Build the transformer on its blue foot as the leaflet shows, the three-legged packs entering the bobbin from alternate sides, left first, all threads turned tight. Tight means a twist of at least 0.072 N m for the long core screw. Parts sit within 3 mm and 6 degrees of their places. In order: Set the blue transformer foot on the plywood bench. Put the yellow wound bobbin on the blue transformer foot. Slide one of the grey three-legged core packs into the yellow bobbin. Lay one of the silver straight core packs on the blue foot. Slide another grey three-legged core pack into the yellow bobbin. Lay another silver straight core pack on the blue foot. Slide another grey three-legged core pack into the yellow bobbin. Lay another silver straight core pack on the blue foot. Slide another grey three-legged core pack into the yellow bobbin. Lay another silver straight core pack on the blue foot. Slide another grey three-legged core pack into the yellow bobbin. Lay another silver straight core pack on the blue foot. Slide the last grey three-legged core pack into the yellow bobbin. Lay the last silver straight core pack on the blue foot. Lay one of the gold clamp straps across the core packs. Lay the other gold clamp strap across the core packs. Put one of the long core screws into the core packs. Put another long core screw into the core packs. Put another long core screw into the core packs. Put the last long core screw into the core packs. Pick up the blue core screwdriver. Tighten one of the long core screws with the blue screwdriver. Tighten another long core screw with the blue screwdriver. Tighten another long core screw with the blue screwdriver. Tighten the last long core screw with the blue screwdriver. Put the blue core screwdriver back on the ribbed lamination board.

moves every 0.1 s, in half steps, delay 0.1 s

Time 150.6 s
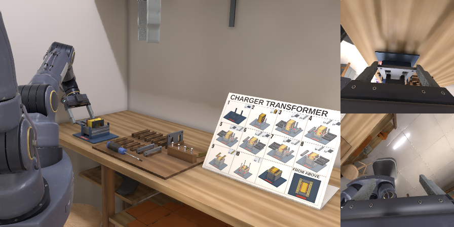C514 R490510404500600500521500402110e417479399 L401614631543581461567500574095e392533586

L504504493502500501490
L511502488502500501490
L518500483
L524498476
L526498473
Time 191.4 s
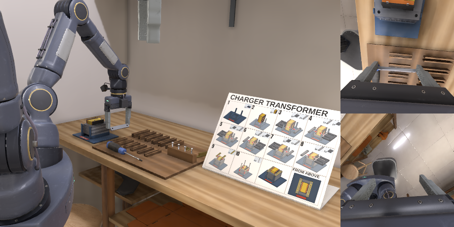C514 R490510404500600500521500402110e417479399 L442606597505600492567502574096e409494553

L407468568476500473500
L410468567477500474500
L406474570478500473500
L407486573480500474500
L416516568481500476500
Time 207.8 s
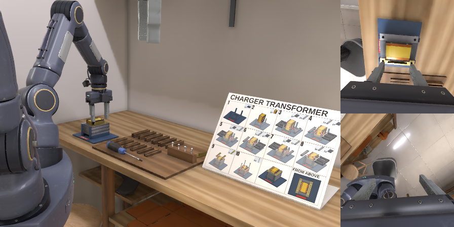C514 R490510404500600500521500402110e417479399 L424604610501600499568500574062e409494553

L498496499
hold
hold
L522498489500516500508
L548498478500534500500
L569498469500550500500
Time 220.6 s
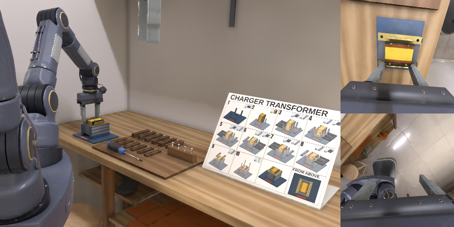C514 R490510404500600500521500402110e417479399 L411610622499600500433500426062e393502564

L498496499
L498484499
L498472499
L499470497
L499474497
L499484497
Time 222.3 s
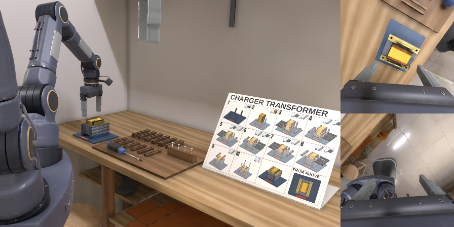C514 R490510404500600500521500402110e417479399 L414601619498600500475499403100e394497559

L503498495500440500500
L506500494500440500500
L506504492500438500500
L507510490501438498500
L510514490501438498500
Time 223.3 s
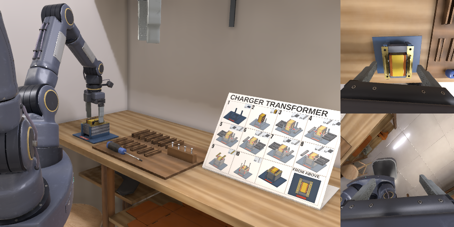C514 R490510404500600500521500402110e417479399 L418609616500600499570500429100e400498561

hold
hold
hold
hold
L498514499503500499500
L498532499
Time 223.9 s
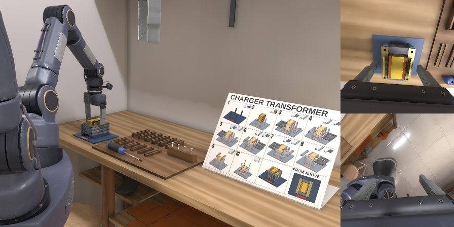C514 R490510404500600500521500402110e417479399 L418611616500600500573500432100e400499561

L498544499
L498544499
L498540499
L499532497
L498516499
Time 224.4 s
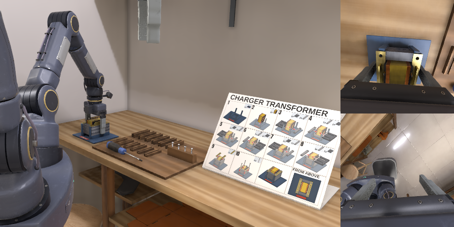C514 R490510404500600500521500402110e417479399 L418622616500600500573500432100e402504567

hold
hold
L499498497
L499498497501498498460
L501498498500498500460
L499498497500500500460
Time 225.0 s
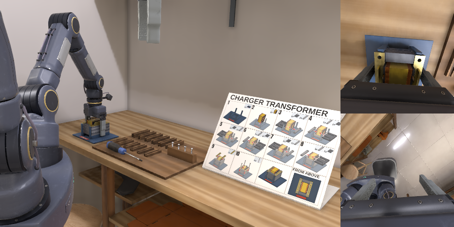C514 R490510404500600500521500402110e417479399 L418623616500600500574500433100e402505567

hold
L498498499500500500460
L500498500500500500460
L500498500500500500490
L500498500500500500490
L500498500500500500490
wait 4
L500498500500500500512
hold
hold
hold
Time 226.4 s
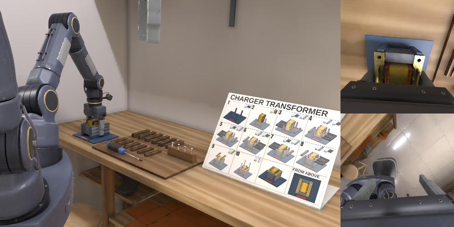C514 R490510404500600500521500402110e417479399 L418623616500600500574500433080e402505567

hold
L499498497
L497486496
L497466496
L499444497
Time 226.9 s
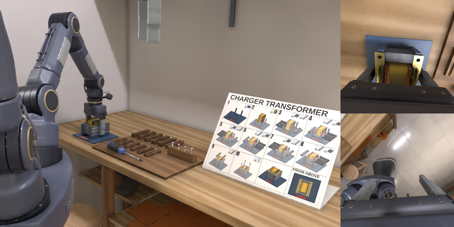C514 R490510404500600500521500402110e417479399 L418620616500600500574500433092e402503566

L499432497
L498432499
L498446499
L498466499
L499484497
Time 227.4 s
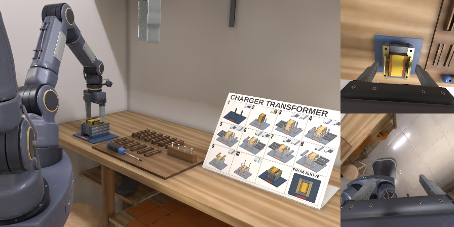C514 R490510404500600500521500402110e417479399 L418606616500600500574500433092e400497558

hold
hold
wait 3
L498500499
hold
hold
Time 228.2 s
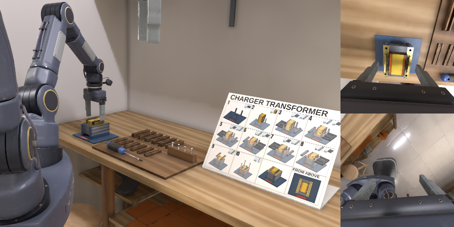C514 R490510404500600500521500402110e417479399 L418605616500600500574500433092e400497558

hold
L523490483503500499460
L552486466503500499460
L579484449500500500460
L594486439
L603488430500500500460
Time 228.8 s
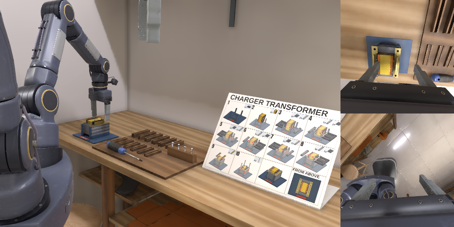C514 R490510404500600500521500402110e417479399 L430603609500600501574500433071e402494554

L598492430501500498461
L599496428
L602498428
L602500428e537508504
L599502428
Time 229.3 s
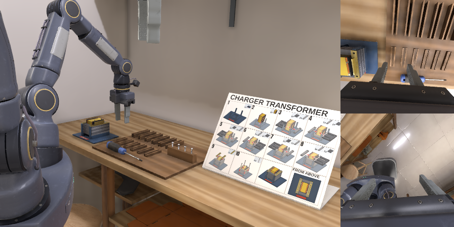C514 R490510404500600500521500402110e417479399 L457602590500600501574501432033e410494552

L599502428
L604500428
L605500431
L604500433
L600500436
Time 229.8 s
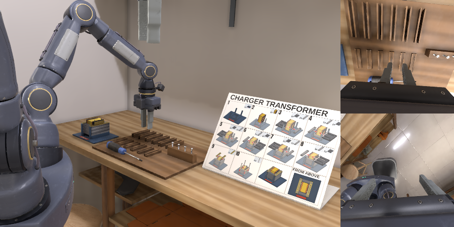C514 R490510404500600500521500402110e417479399 L485603572500600501574501433024e426498551

L594500439
L574500451498500499500
L553500465
L527500483500500500500
L508498493
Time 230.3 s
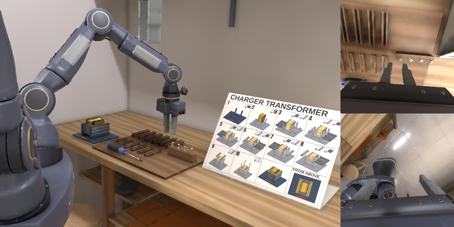C514 R490510404500600500521500402110e417479399 L505603559500600500574500433024e439503548

hold
hold
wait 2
L499498502
hold
hold
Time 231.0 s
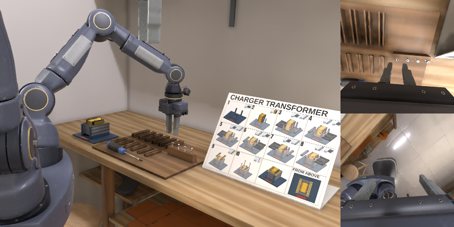C514 R490510404500600500521500402110e417479399 L505603559500600501574500433024e439504548

hold
L498522499
L498544499498500499500
L498548499
L498536499
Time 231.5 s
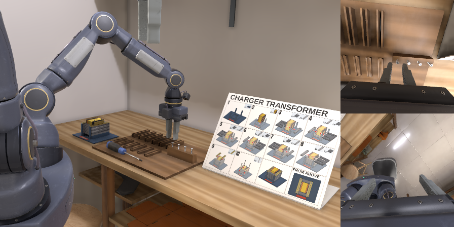C514 R490510404500600500521500402110e417479399 L505610559500600500574500433024e441506549

L498520499500500500500
hold
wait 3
L498498499500500500476
hold
hold
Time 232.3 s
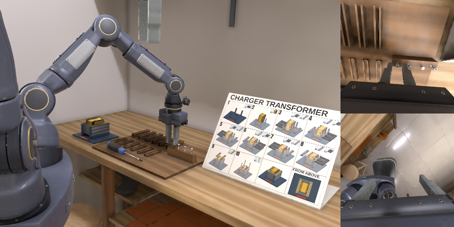C514 R490510404500600500521500402110e417479399 L505613559500600500574500433024e443508550

hold
hold
hold
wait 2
L498474499
L498448499
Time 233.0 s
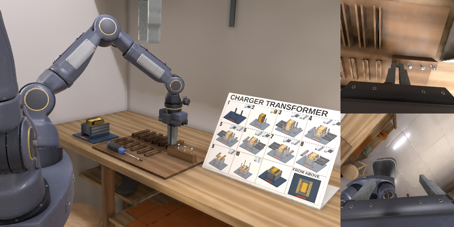C514 R490510404500600500521500402110e417479399 L505613559500600500574500433008e442507549

L498434499
L494432499
L479432509
L457438520
L426458537
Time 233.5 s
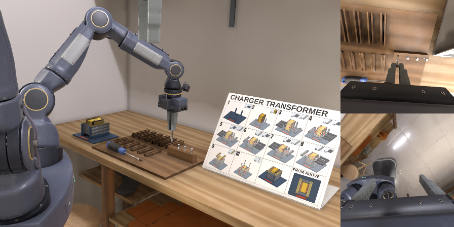C514 R490510403500600500521500402110e417479399 L502596561500600500574500433008e432499548

L402474548
L388486556498500499500
L388490556
L391494555500500500500
L391494555
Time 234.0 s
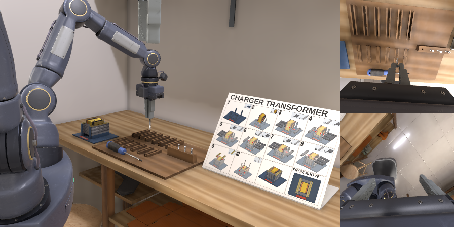C514 R490510404500600500521500402110e417479399 L476590574501600499574498433008e412491548

L391496555500500500500
L390494557
L392494558
L392492558
L392492558
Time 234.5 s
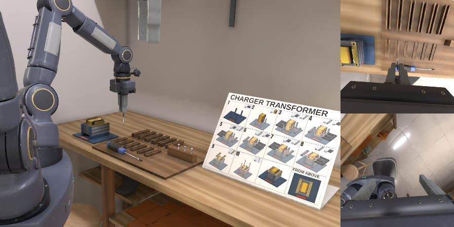C514 R490510404500600500521500402110e417479399 L448589590502600499574498432008e399488544

L389492559
L392494558
L392498558502500501500
L396508555
L402518552501500503500
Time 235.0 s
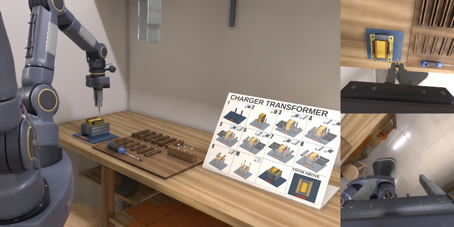C514 R490510404500600500521500402110e417479399 L419588606501600499574498432008e396488545

L422522540
L446520525
L471510512502500501500
L492502502
hold
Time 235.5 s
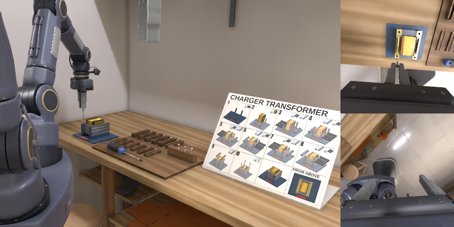C514 R490510404500600500521500402110e417479399 L404593614500600499574499432008e396490549

hold
hold
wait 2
L502498496
hold
L499498497
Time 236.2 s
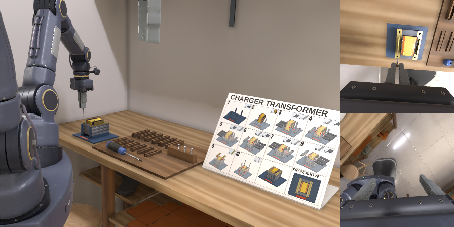C514 R490510404500600500521500402110e417479399 L405593613500600500574500432008e397490549

hold
hold
L498508499502500501500
L500518500
L500520500
L498516499
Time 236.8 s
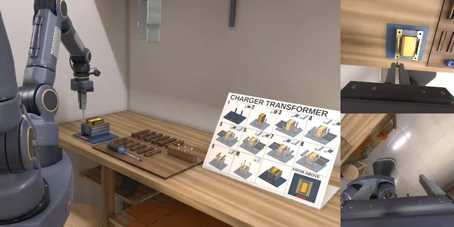C514 R490510404500600500521500402110e417479399 L405596613500600500574500432008e397491551

L498512499
L498508499
L498508499
L499508497
L499506497
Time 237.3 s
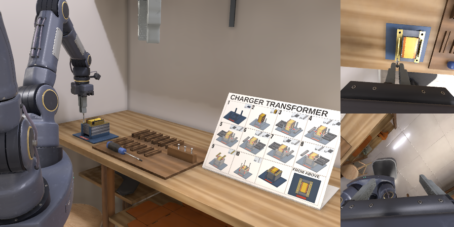C514 R490510404500600500521500402110e417479399 L405599614500600500574500432008e398492552

hold
hold
hold
L498508499e494504506
L498520499
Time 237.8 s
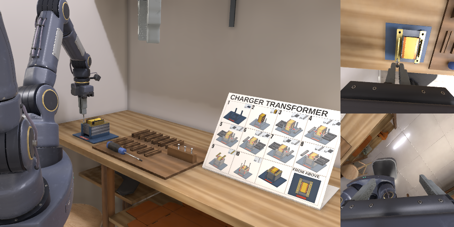C514 R490510404500600500521500402110e417479399 L405600614500600500574500432008e397493553

L496532498
L499534497
L499530497
L499522497
L499516497
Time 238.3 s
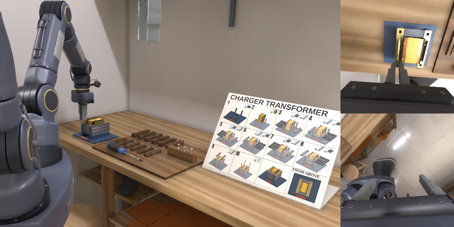C514 R490510404500600500521500402110e417479399 L405609613500600500574500432008e399496557

L498508499
hold
hold
L500500500500500500510
L500500500500500500509
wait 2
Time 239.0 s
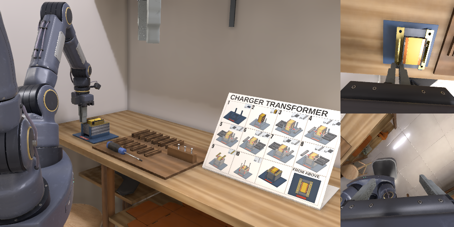C514 R490510404500600500521500402110e417479399 L405610613500600500574500432008e399496558

hold
hold
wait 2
L499490497
L499480497
L499472497
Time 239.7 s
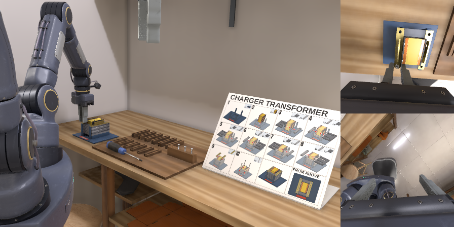C514 R490510404500600500521500402110e417479399 L405608614500600500574500432017e399495557

L498474499
L498480499
hold
hold
hold
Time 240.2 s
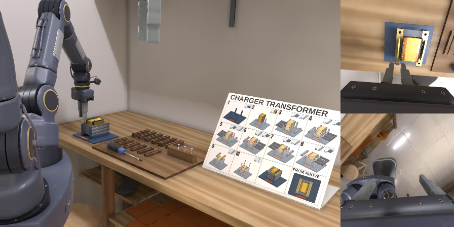C514 R490510404500600500521500402110e417479399 L405604614500600500574500432017e398494555

L522488480500500500507
L550478461
L579478445
L599488437
L609500436
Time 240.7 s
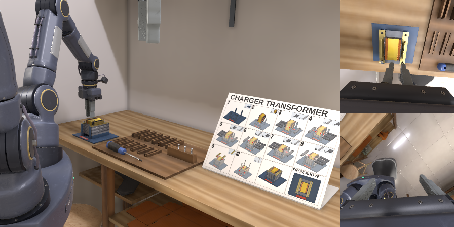C514 R490510404500600500521500402110e417479399 L420601604499600500574501432024e399490549

L612506435501500498500
L611506437
L613506438
L614504439
L613502440
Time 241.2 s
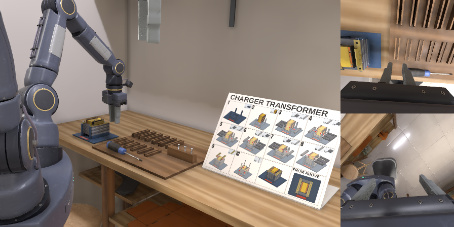C514 R490510404500600500521500402110e417479399 L450603587500600501574501432024e407491549

L611500441
L614498439
L613496440
L614494439
L612496439
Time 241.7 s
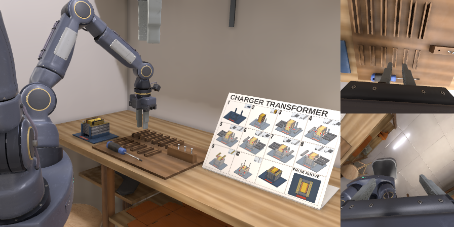C514 R490510404500600500521500402110e417479399 L481602571500600501574501432024e423495548

L611496441
L613498440498500499500e575538490
L607502444
L583504456
L558504468
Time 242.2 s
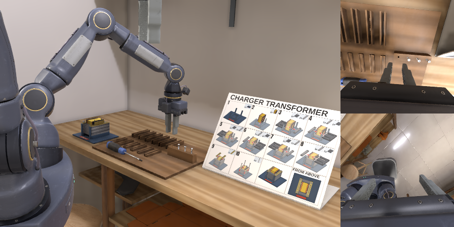C514 R490510404500600500521500402110e417479399 L509603557499600500574501432024e442504545

L527502483
L508500493
hold
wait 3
L497498501
L496498503
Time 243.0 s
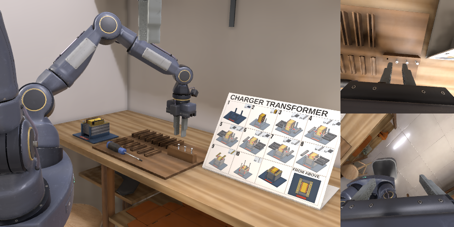C514 R490510403500600500521500402110e417479399 L512603555500600500574500432024e445506544

hold
hold
hold
L498520499
L498542499
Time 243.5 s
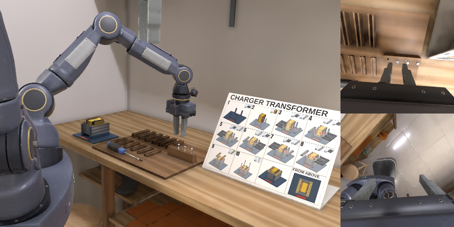C514 R490510403500600500521500402110e417479399 L512604555500600500574500432024e445506544

L498550499
L498538499
L496522498
hold
hold
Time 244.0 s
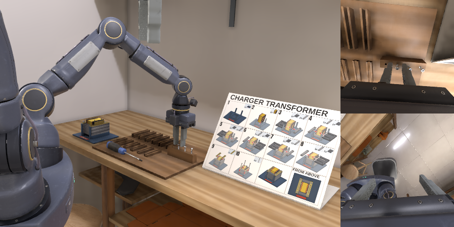C514 R490510403500600500521500402110e417479399 L512613555500600500574500432024e448510545

hold
L498498499500500500476
hold
hold
hold
hold
